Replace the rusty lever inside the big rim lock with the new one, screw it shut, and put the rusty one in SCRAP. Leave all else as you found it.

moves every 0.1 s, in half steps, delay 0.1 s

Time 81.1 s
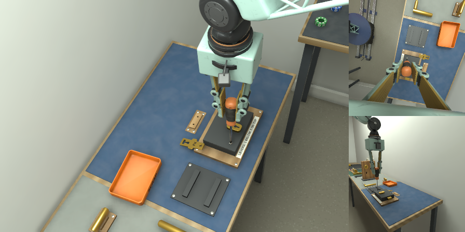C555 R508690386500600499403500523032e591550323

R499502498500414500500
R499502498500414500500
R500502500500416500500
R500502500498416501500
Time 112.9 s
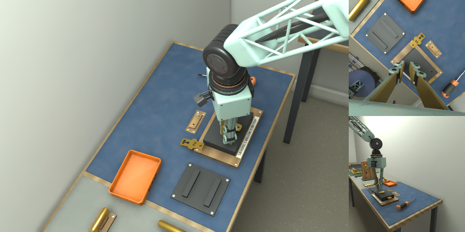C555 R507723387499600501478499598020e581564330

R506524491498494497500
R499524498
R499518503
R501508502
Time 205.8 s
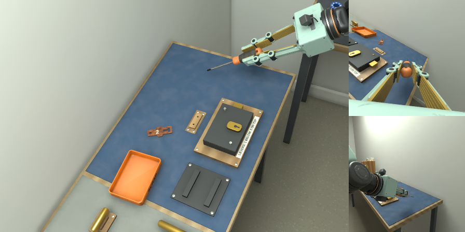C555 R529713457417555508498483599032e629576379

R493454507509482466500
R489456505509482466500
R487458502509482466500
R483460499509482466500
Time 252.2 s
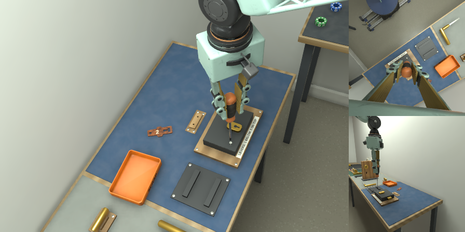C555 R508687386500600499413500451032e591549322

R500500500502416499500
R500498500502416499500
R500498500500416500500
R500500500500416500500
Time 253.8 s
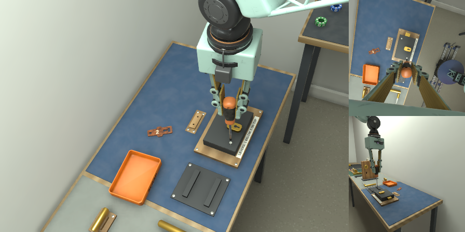C555 R508687386500600501598500481032e591548322

R500500500500416500500
R500500500500416500500
R500500500500416500500
R500500500500416500500
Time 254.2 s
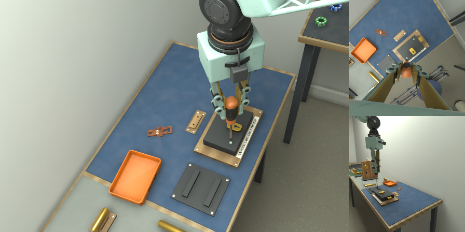C555 R508687386500600501591500541032e592548322

R500504500500440500500
R500510500500472500500
R500510500
hold
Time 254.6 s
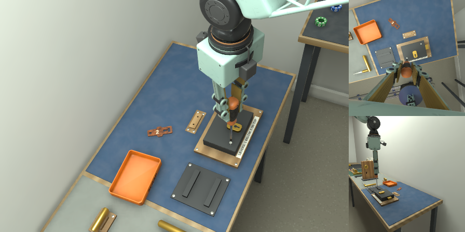C555 R508689386500600501577500564032e591549322

hold
R500500500
hold
hold
R500500500500498500500
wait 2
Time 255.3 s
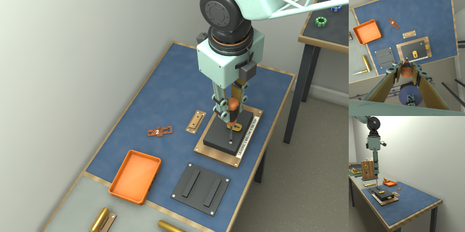C555 R508689386499600501576500565032e591549322

hold
R502502499
R502506499
R502510499
R500510500
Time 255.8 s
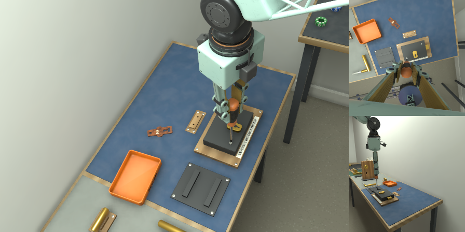C555 R508690386499600501576500565032e591549322

R500510500
R500506500
R502504499
hold
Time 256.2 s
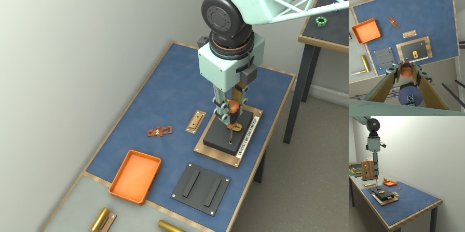C555 R508691385499600501576500565032e591549322

hold
R500504500499534498500
R500504500499568498500
R500504500500586500500
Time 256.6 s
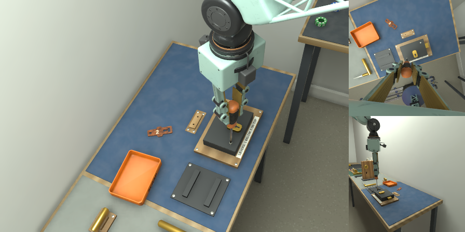C555 R508691386499600501589500546032e591549322

R500504500500586500500
R500504500500586500500
R500504500499586498500
R500504500500586500500
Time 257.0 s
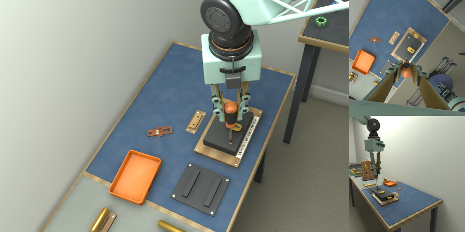C555 R508691386500600501599500486032e590550322

R503504501500586500500
R503504501500586500500
R501504502497586499500
R500504500499586498500
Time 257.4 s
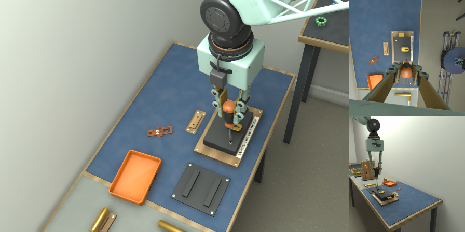C555 R508691386500600501573501432032e590550322

R500504500499588498500
R502504499500586500500
R502504499500586500500
R500504500500586500500
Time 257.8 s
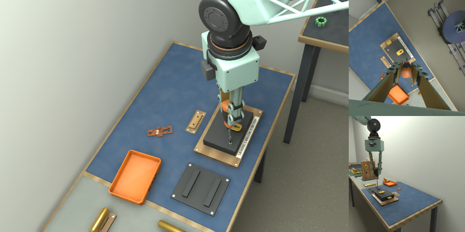C555 R508691386500600501520501402032e590550322

R500504500499586498500
R500504500498586501500
R502504499498586501500
R500504500500586500500
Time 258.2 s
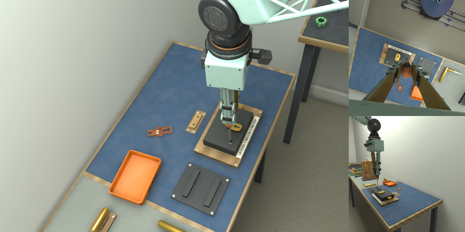C555 R508691386500600500459500409032e590550323

R500504500499586498500
R500504500500586500500
R502504499498586501500
R502504499498586501500
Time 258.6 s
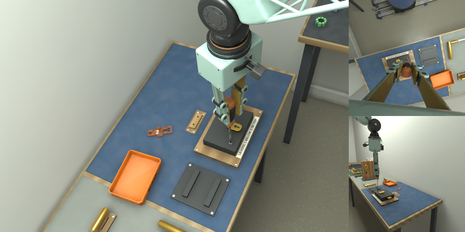C555 R508691386500600500414500449032e590550323

R500504500500586500500
R500504500499586498500
R500504500500588500500
R500504500498586501500
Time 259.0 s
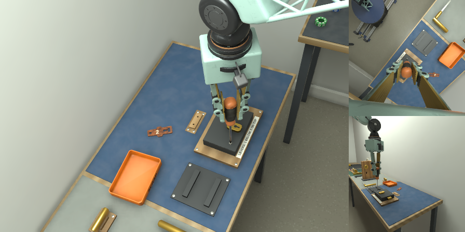C555 R508691386500600500400500508032e590550323

R502504499498586501500
R500504500499586498500
R500504500500586500500
R500504500500586500500
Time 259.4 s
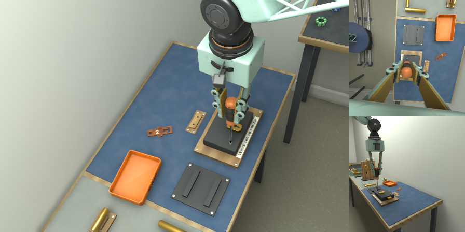C555 R508691386500600499423500564032e590550323

R502504499500586500500
R500504500500586500500
R500504500500586500500
R500504500500588500500
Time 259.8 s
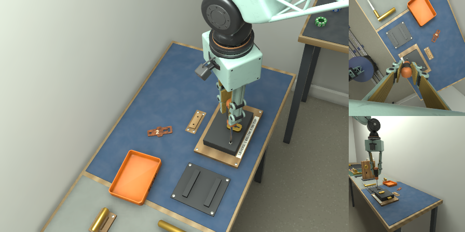C555 R508691386499600500474500597032e591550323

R500504500500586500500
R502504499500586500500
R500504500500580500500
R500504500500552500500
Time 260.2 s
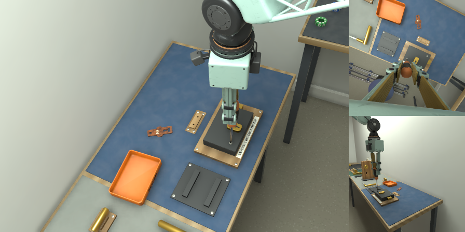C555 R508691386499600500533500594032e591549323

R500504500499522498500
hold
hold
R500496500500484500500
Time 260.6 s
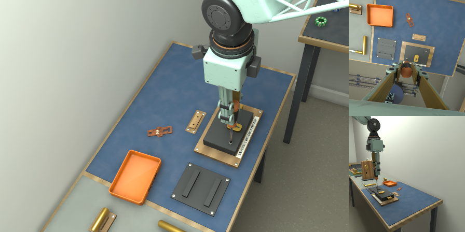C555 R508691386499600500542500591032e591550323

R500488500500466500500
R500488500500442500500
R499492498500428500500
R500500500500420500500
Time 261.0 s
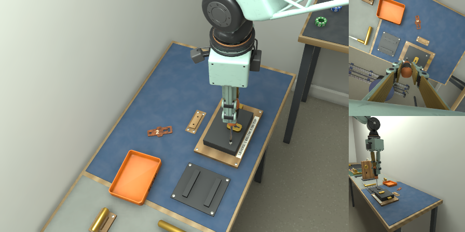C555 R508690386499600500506500600032e591549323

R500500500499418498500
R500500500500418500500
R500500500500418500500
R502500499500416500500
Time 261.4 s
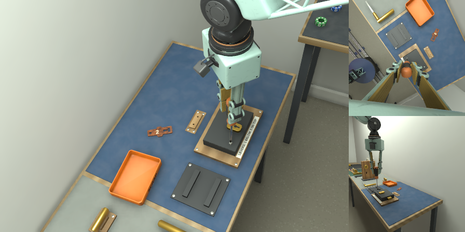C555 R508690386499600499449500586032e591549323

R500500500500416500500
R500500500500414500500
R500498500500414500500
R500500500500414500500
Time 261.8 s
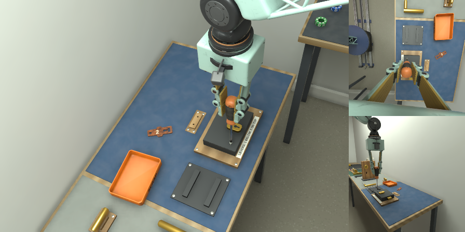C555 R508690386500600499409500541032e591550323

R500500500500414500500
R500500500500414500500
R500498500500412500500
R500500500500414500500
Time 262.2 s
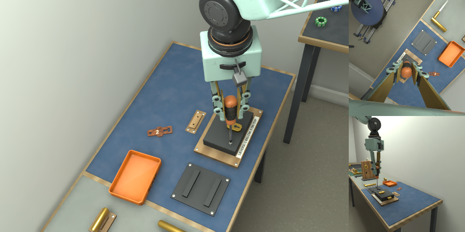C555 R508690386500600499402500480032e591550323

R500500500500414500500
R500500500500412500500
R500498500500412500500
R500498500500414500500
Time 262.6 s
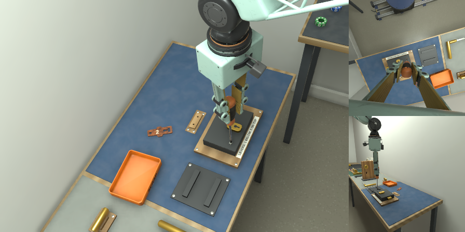C555 R508690386501600499433500426032e590550323

R500500500500414500500
R500500500500414500500
R500500500500414500500
R500500500500412500500
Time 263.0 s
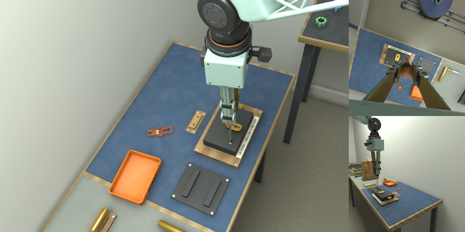C555 R508690386501600500489500401032e590550323

R500500500500412500500
R500500500500414500500
R500498500500414500500
R500500500501412502500
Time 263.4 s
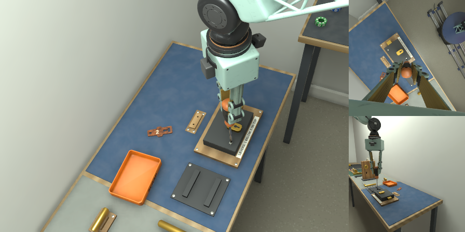C555 R508690385501600500549500413032e590550322

R500500500500412500500
R501500502500414500500
R500500500500418500500
R500504500500440500500
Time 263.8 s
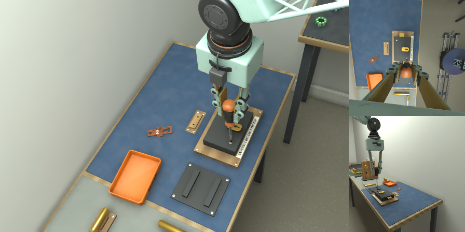C555 R508690386500600501591500458032e591549322

R500512500
R500514500500518500500
R500506500500556500500
R502504499500578500500
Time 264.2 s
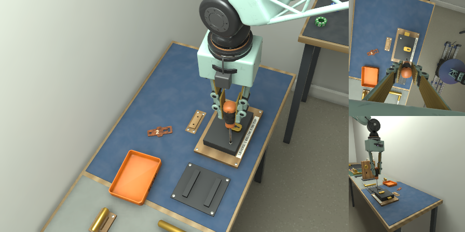C555 R508692386500600501588501453032e590550322

R500504500499584498500
R500504500498586501500
R500504500498586501500
R502504499500586500500
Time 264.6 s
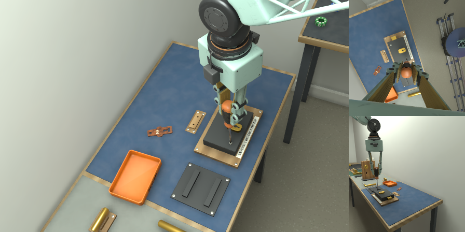C555 R508692386500600501545501411032e590550323

R500504500499586498500
R500504500499586498500
R500504500498586501500
R502504499500586500500
